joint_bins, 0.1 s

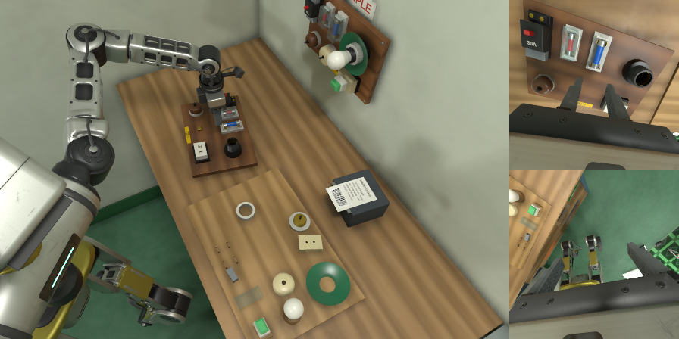R joints 149 45 -117 106 -48 97 -126, 352 -196 331, 0 0 -100, 0 -100 0, 110. L joints 58 120 -74 104 -78 74 14, 206 585 95, 0 1 -100, 49 -87 0, 40. Torso joints 350. Base. Camera 499 -152 933, -13 55 -82, 98 22 -1

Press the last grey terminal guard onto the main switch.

128 128 128 127 128 129 128 255 127 125 133 142 125 129 149 93 127 128 128 128
